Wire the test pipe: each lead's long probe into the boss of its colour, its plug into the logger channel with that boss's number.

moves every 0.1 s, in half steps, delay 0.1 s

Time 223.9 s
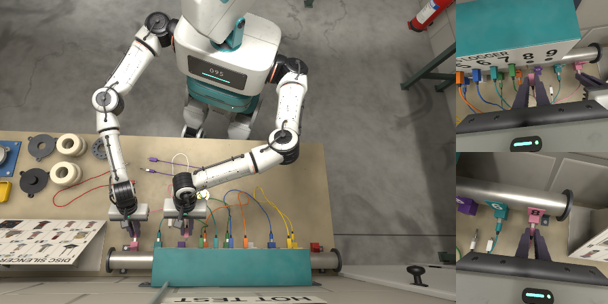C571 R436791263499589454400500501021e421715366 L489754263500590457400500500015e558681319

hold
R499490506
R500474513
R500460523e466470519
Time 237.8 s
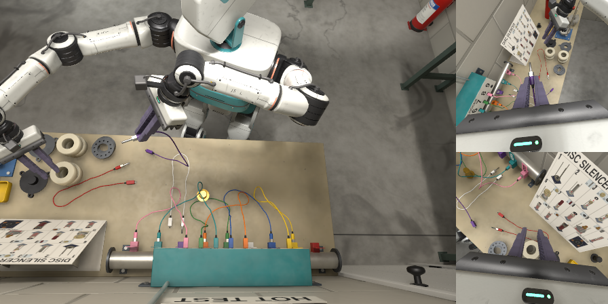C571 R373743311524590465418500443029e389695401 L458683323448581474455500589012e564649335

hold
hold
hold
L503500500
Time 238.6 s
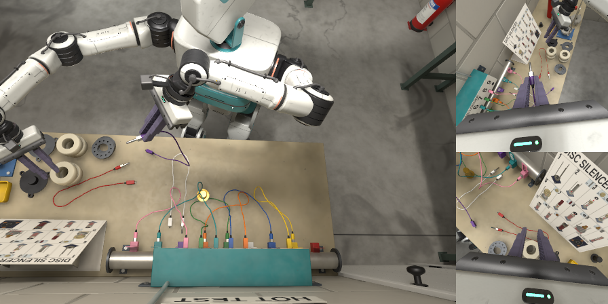C571 R373743311524590465418500443029e389695401 L465682323449581471450500587012e572648335

L601486503502480496500
L604486503502478496500
L596490504502478499500
L585498502502480499500
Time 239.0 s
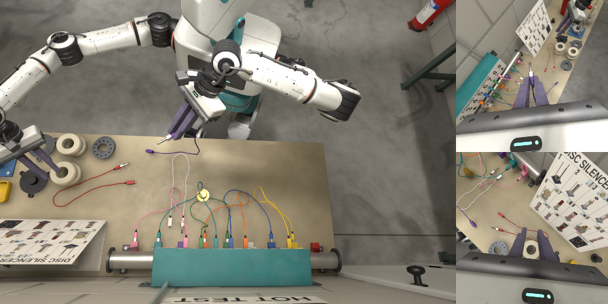C571 R373743311524590465418500443029e389695401 L484679324454582465439500579012e585646337

L556526494502478496500e535500513
L526556485504476495500e509498505
L498578478504476495500
L484590477503476498500
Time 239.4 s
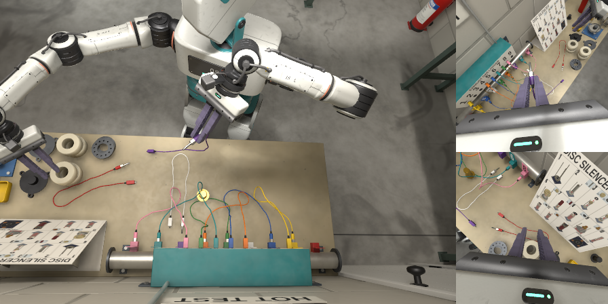C571 R373743311524590465418500443029e389695401 L497684322462583459426500568012e594647339

L479598476502476499500
L476598476502476499500e452508481
L476598476504476499500e447508483
L476598476504476499500
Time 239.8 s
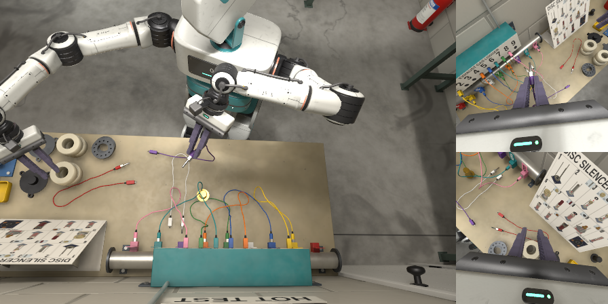C571 R373743311524591465418500443029e389695401 L492708316473585454414501551012e582649334

L478598474502476499500
L478598474502476499500
L480598475504476499500e437530481
L482598473503478500500e441534483
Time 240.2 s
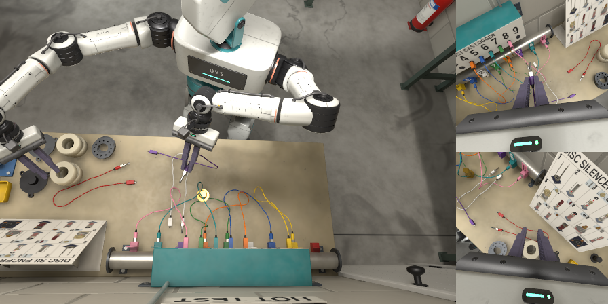C571 R373743311524591465418500443029e389695401 L487730311484586452406501534012e568655330

L488598471503480500500e448542479
L494598469503480500500e456548479
R500500500 L498598468501482502500e461552479
L500598467500484500500e465554481
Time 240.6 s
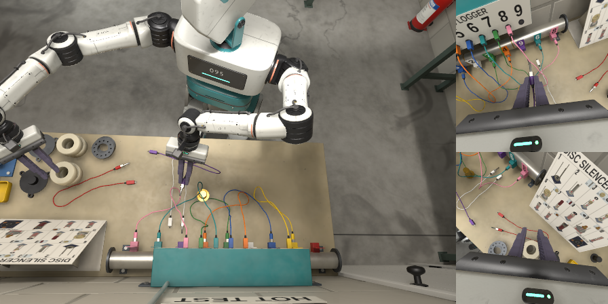C571 R373743311524591465418500443029e389695401 L485752304492587452402501518012e557665325

L503598468500484500500e465556484
L501598466501484502500e466560486
L500590464501486502500
L498578461500488500500
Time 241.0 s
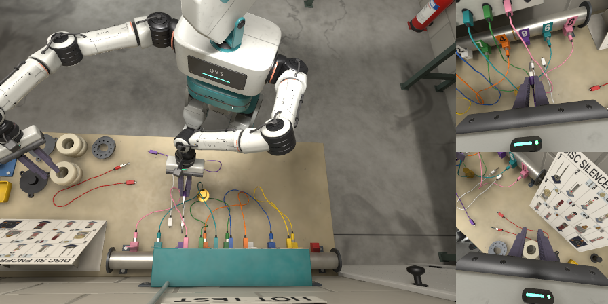C571 R373743311524591465418500443029e389695401 L485771298497587452400501507012e551675323

L494566449500492500500
L491554439
L495538441
L496522450
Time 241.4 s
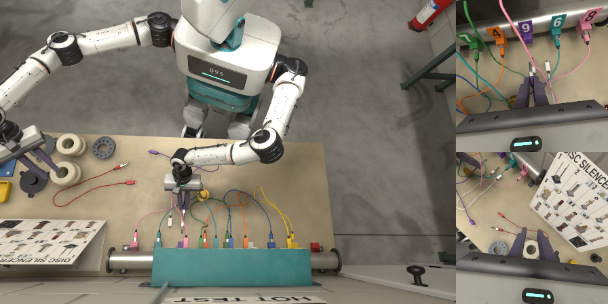C571 R373743311524591465418500443029e389695401 L483787287501588452400501500012e547688321

L497510464498500501500
L497504477
L499502486e503512498
L500502490e508514497
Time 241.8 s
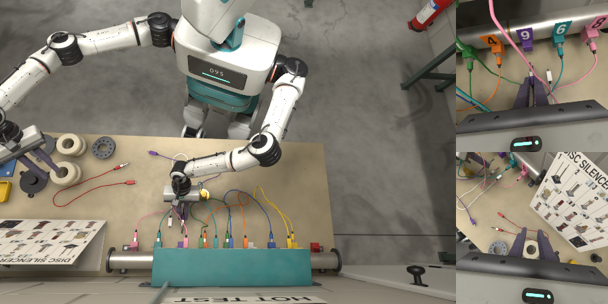C571 R373743311524590465418500443029e389695401 L483790278500588452400500500012e547694320

Le503510498
hold
hold
hold
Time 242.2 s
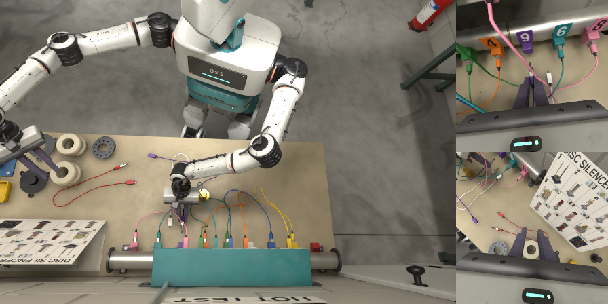C571 R373743311524590465418500443029e389695401 L483791277500587452400500500012e548695320

L501500482500500500490
L501498466
L501498466
L500498474
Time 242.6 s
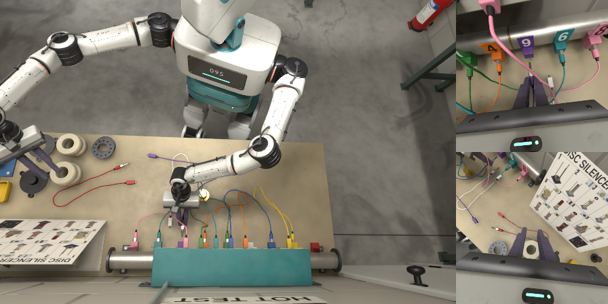C571 R373743311524590465418500443029e389695401 L483791272500588452400500500012e548696320

L500498480
L499500483
hold
L500500497
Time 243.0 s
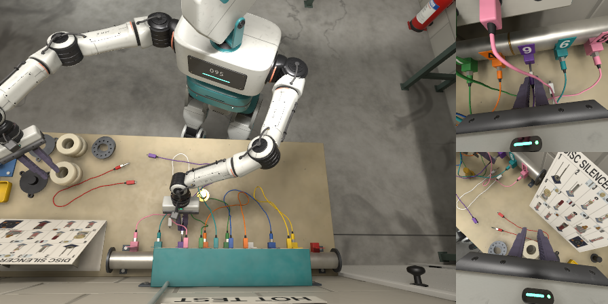C571 R373743311524590465418500443029e389695401 L483790268500588452400500500012e547698320

hold
hold
L500500487
L500500474
L501500472
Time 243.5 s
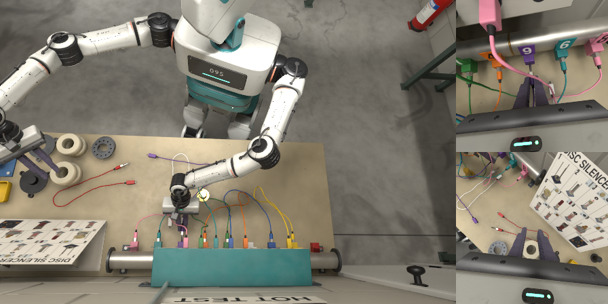C571 R373743311524590465418500443029e389695401 L483790267500587452400500500012e547698320

L502500470
L501500472
L501500469
L501500469
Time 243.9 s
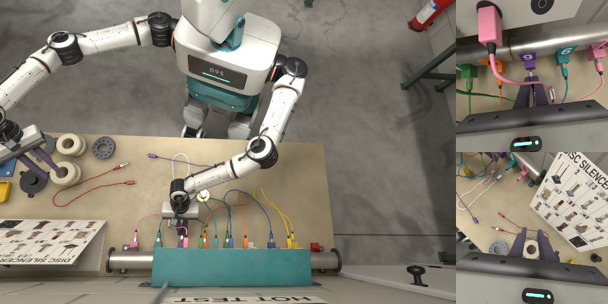C571 R373743311524590465418500443029e389695401 L483790264500588453400500500012e546701320

hold
hold
hold
L502500483
L502500480498500501500
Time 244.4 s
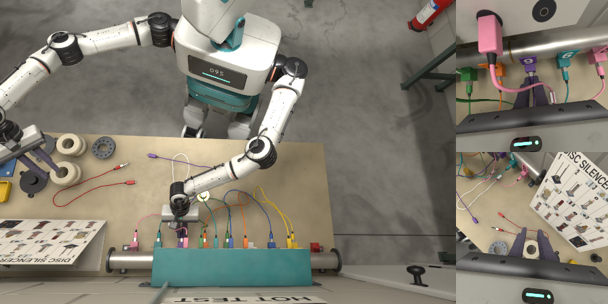C571 R373743311524590465418500443029e389695401 L483790261500588453400500500012e546702320

hold
hold
L500500487
L501500494
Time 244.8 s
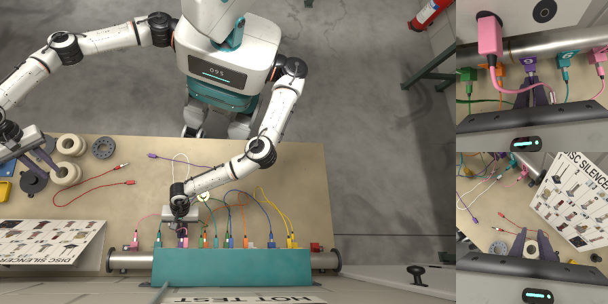C571 R373743311524590465418500443029e389695401 L483791261500589454400500500012e546702320

L502498499e499488498
L502498503
L501498504
hold
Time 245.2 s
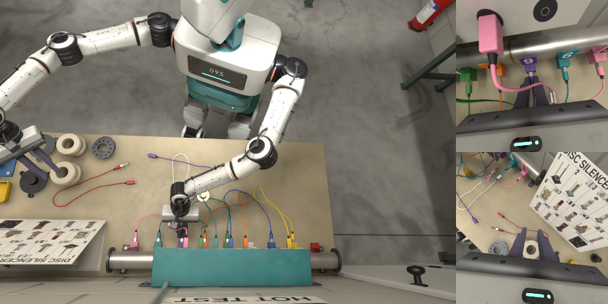C571 R373743311524590465418500443029e389695401 L483791261499588453400500500012e546700320

hold
L501498504499498498517
hold
hold
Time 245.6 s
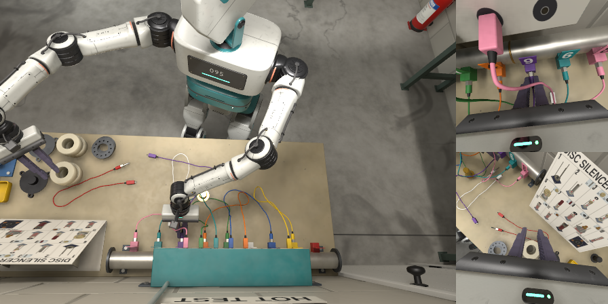C571 R373743311524591465418500443029e389695401 L483791261500588452400500500012e546700320

L501498504500500500500
hold
hold
L501490507
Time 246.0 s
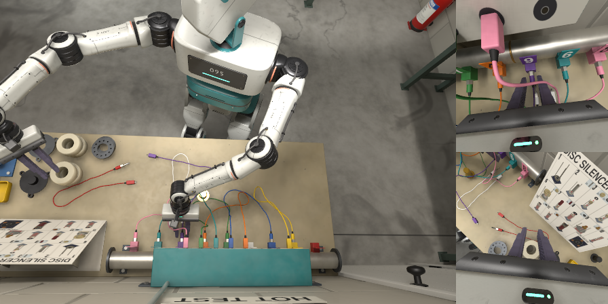C571 R373743311524590465418500443029e389695401 L483790262500588452400500500029e546700320

L499468521
L499454541
L499450561
L498454570500502500500
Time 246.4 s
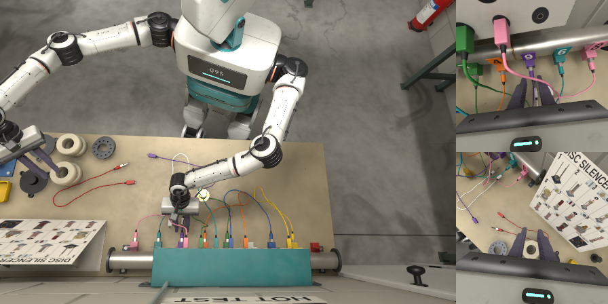C571 R373743311524590465418500443029e389695401 L483783268500588452400500500029e548695320

L496462574502506499500e511452504
L492476572502514499500
L483490563502526499500
L479500554502534499500
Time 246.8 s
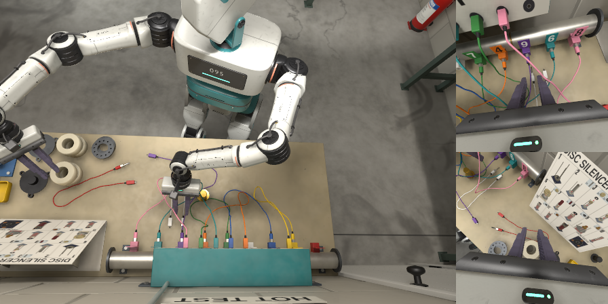C571 R373743311524590465418500443029e389695401 L482776284496587452400500509029e552685320

L480504549503536500500
L480506546503536500500
L480506546502536499500e507494499
L478506547502538499500e506490501
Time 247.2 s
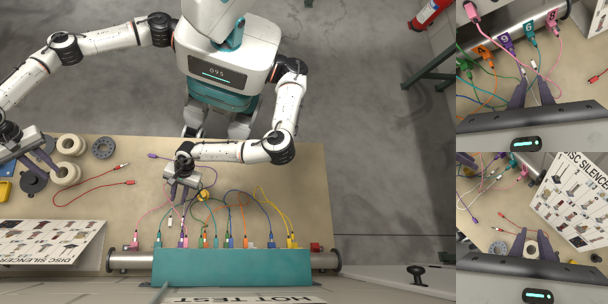C571 R373743311524590465418500443029e389695401 L477777295483588456407500536029e555683319

L478504547500538500500
L480504546500536500500
L480506546502536499500
L478506547502536499500
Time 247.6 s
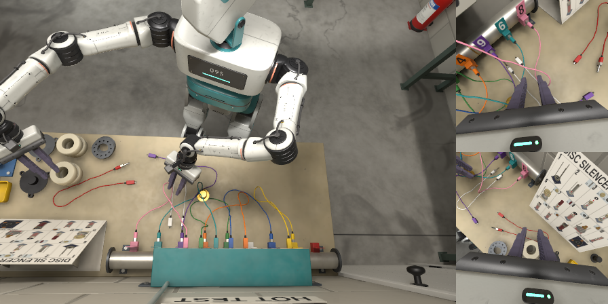C571 R373743311524590465418500443029e389695401 L473778305472588462420501560029e556682319

L478506547503536500500
L478506547503538500500e498500501
L480506546502538499500e497496502
L478504547502538499500e494498502
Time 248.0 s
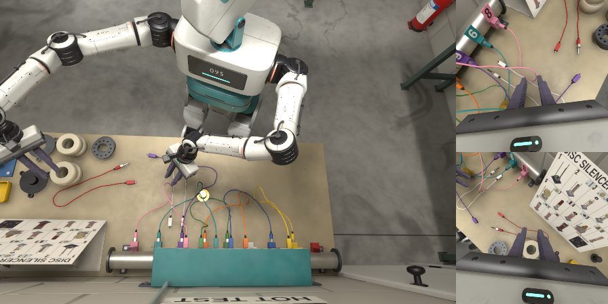C571 R373743311524590465418500443029e389695401 L468779316463589473441500580029e557682319

L478504547500536500500
L480504546500536500500
L480504546502536499500
L479504544502536499500
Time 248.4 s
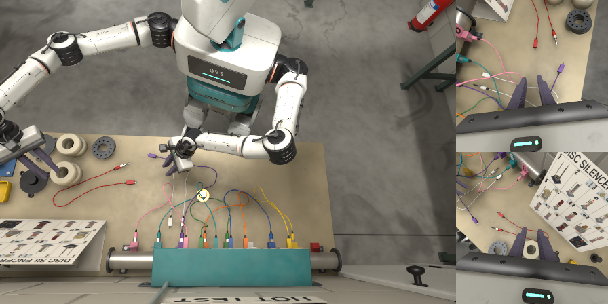C571 R373743311524590465418500443029e389695401 L464780326457589484466500594029e555682319

L478506547500538500500
L478506547500538500500
L480506546500536500500e481504505
L479504544500536500500
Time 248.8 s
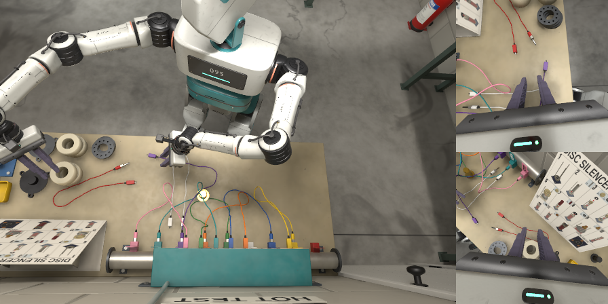C571 R373743311524591465418500443029e389695401 L458781338455589498497500600029e551684320

L480504543499534498500
L478510537502528499500
L475520527502520499500
L477524516500510500500
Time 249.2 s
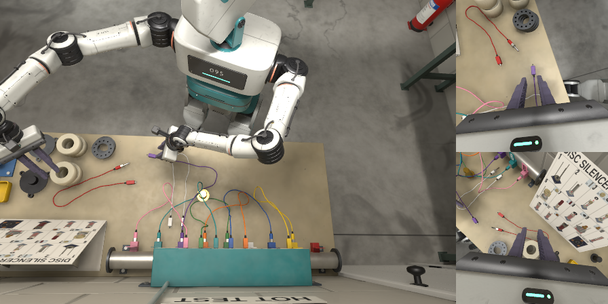C571 R373743311524591465418500443029e389695401 L453784346457590508518500598029e547689321

L481522508
L487516503
L491510502
L496506501
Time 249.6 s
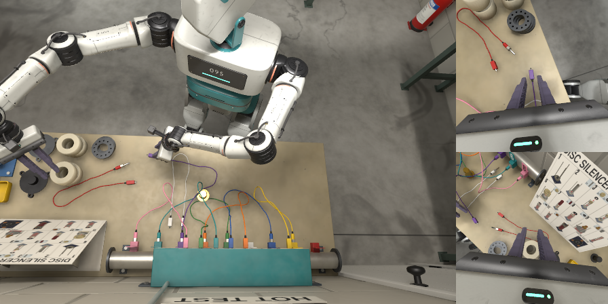C571 R373743311524591465418500443029e389695401 L450787347457590509519500598029e543692322

hold
hold
hold
L490520500
L483542501
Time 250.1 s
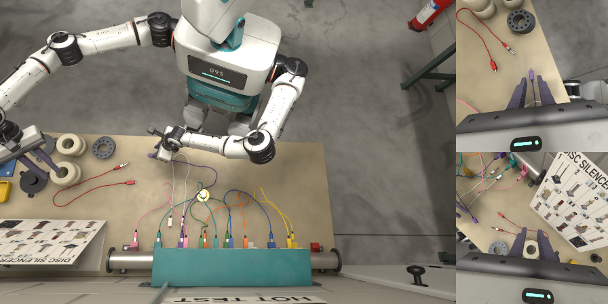C571 R373743311524590465418500443029e389695401 L450788347456590508519500598029e542694322

L478556502500498500500e471536512
L480560500e468536515
L486550501
L493536501
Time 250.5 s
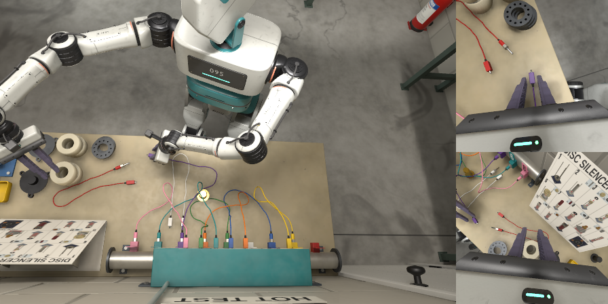C571 R373743311524590465418500443029e389695401 L445801347457590508518500598029e536702325

L497518500
hold
hold
L500500500500500500471
hold
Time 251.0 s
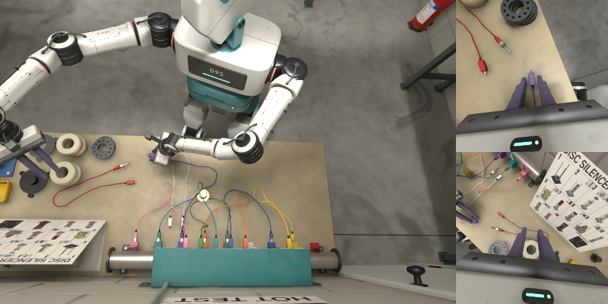C571 R373743311524590465418500443029e389695401 L445804347456590508518500598029e536704325

hold
hold
hold
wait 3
L500474500
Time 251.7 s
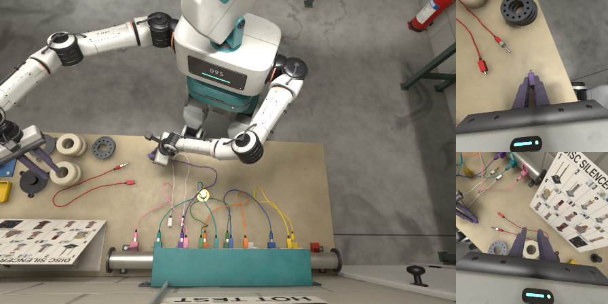C571 R373743311524590465418500443029e389695401 L445804347456590508518500598015e536704325

L500444500
L500418497500496500500e515442493
L502402496500492500500e519428495
L501392492501486502500e523428497
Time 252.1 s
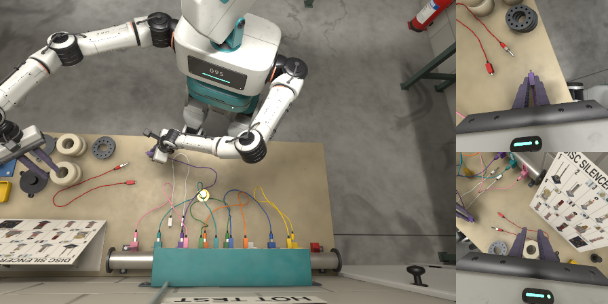C571 R373743311524590465418500443029e389695401 L445793347456589507517500599015e538696324

L505392486501480502500e526430500
L505392484501476502500e526428505
L504392482500474503500e525432509
L505392481500474503500e525434513
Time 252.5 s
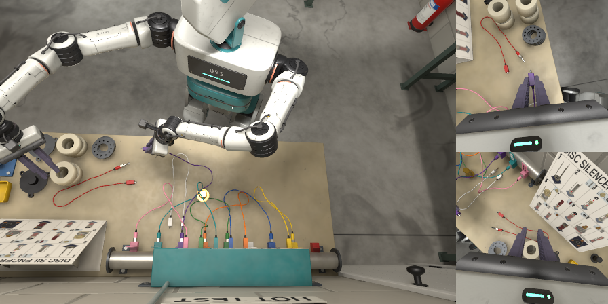C571 R373743311524590465418500443029e389695401 L446769344454589501503500600015e543680324

L505392481500474503500e523436517
L505392481500474503500e522438521
L507394479500472503500e520442522
L508404471500470503500e518450524
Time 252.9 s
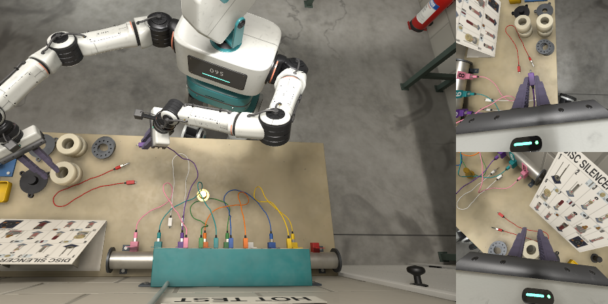C571 R373743311524590465418500443029e389695401 L447745340453588491482500598015e549665328

L512420460500466500500e516456523
L519450450500464500500
L525482440500462500500
L528510432500462500500
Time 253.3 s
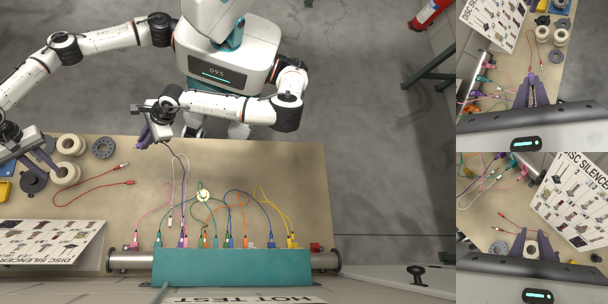C571 R373743311524590465418500443029e389695401 L450727332456587480458500591015e553656333

L529526430499462498500
L530532428500462497500e497502500
L530534428502462499500e496504498
L530534428502464499500e495508496
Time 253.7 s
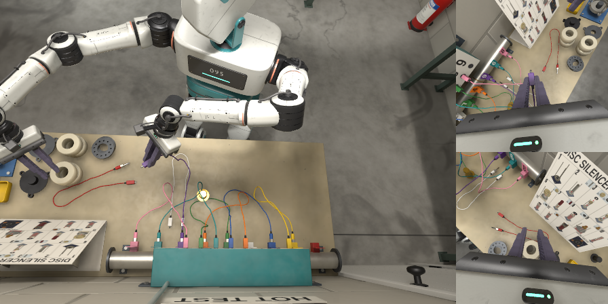C571 R373743311524590465418500443029e389695401 L456732317464588468434500575015e553655333

L532534427502464499500
L532532427500462500500
L530532428499462498500
L530534428500462497500
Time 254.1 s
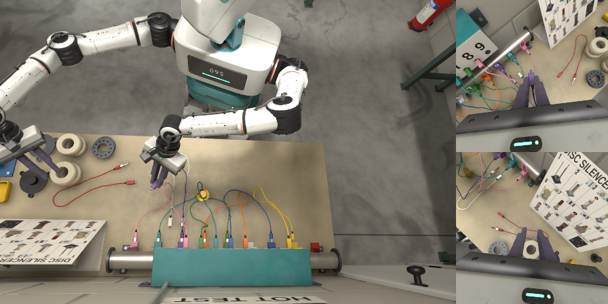C571 R373743311524591465418500443029e389695401 L463739300475588461415499553015e552658331

L530532428502462499500
L532532430500462500500e482524493
L532532430500464500500e479526493
L530530434500466500500e479530493
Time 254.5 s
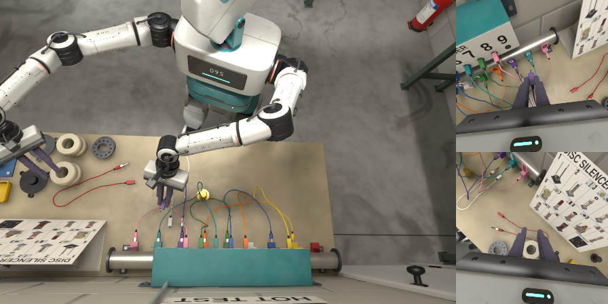C571 R373743311524591465418500443029e389695401 L470747282490589456403500523015e547666329

L526528439502470499500
L518522448500478500500
L511516456500486500500
L506508465500492500500
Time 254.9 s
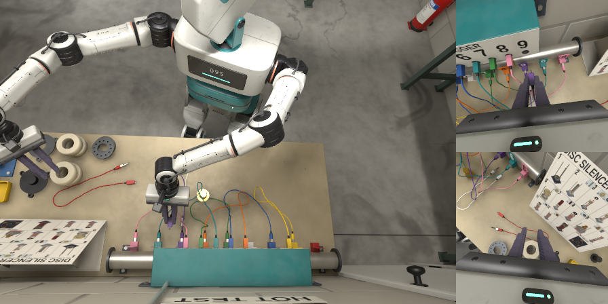C571 R373743311524591465418500443029e389695401 L475753270499590455400500502015e542674327

L503504475
L501502484e502516493
L500500490498500501500e504514492
L499502496
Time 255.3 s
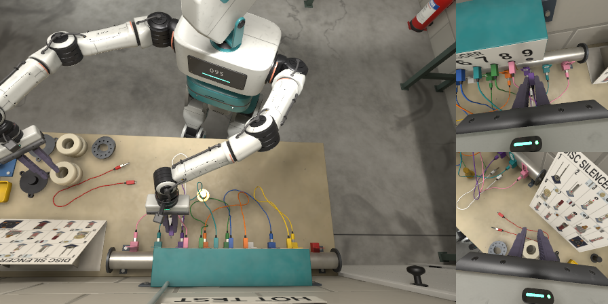C571 R373743311524590465418500443029e389695401 L476754265500590456400500500015e542677326

hold
hold
hold
L500500480
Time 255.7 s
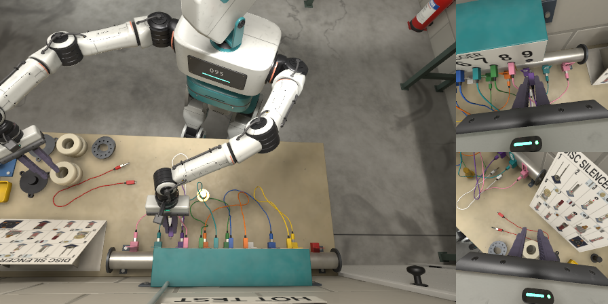C571 R373743311524590465418500443029e389695401 L476754264500589455400500500015e542678326

L500500464
L500502467
L499500476
L498498481
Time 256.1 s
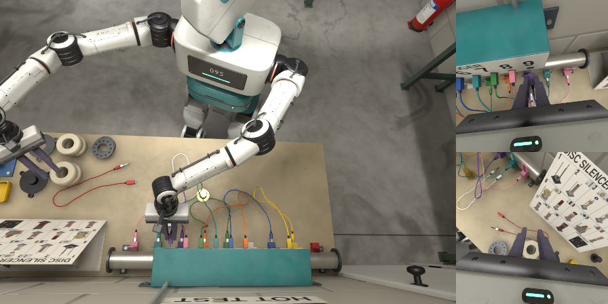C571 R373743311524591465418500443029e389695401 L476754258500590456400500500015e540681326

L500498480
L499498476
L499500473
L499500473
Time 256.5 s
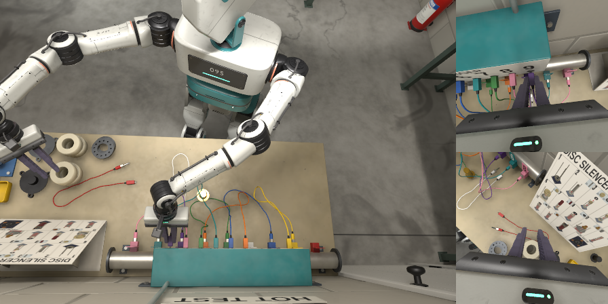C571 R373743311524590465418500443029e389695401 L476754256501591458400501500015e537685327

hold
hold
L500500470
hold
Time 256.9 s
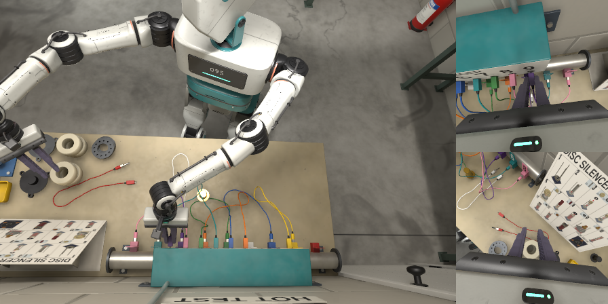C571 R373743311524590465418500443029e389695401 L476754256501591458400501499015e536686327

L498500468
L499500476
L499500488
L500500500
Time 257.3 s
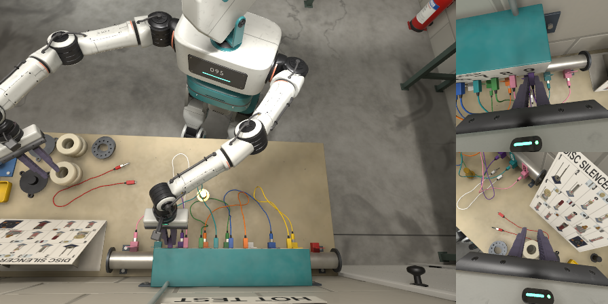C571 R373743311524590465418500443029e389695401 L476754255501590457400501500015e535686327

L499500506
L499498511
hold
hold
